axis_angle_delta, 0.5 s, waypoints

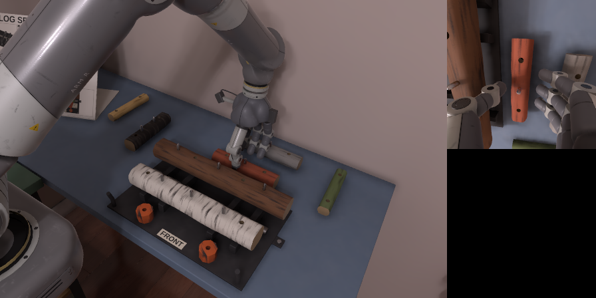R 607 -156 61, -12 1 -99, 99 -2 -12, 55, tips 0 -40 176, 30 39 178, 0 38 179, -30 38 178. Base. Camera -12 -451 640, 67 39 -64, 53 -85 3

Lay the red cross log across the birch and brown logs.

position: -0.3 0.1 -3.0; rotation: -0.08 -1.00 0.02 0.2; gripper: 5.2; thumb: 0.0 0.1 0.0; index: 0.0 -0.2 -0.1; middle: 0.0 -0.2 -0.1; ring: 0.0 -0.2 -0.1
base: 0.0 0.0 0.0
